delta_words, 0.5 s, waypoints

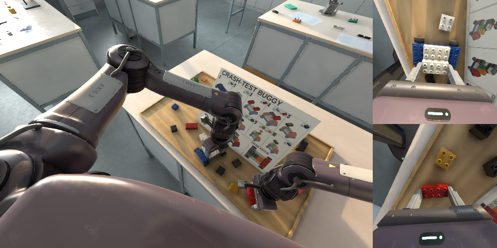R 266 656 97, 0 100 0, 8 0 100, 63. L 121 611 274, 0 100 0, 86 0 51, 63. Base. Head 21 55. Camera 684, 0 83 56, 100 0 0

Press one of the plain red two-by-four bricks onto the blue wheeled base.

R right 0 close 12 L down 6 tipaway 0 close 12 B500500500 E499500
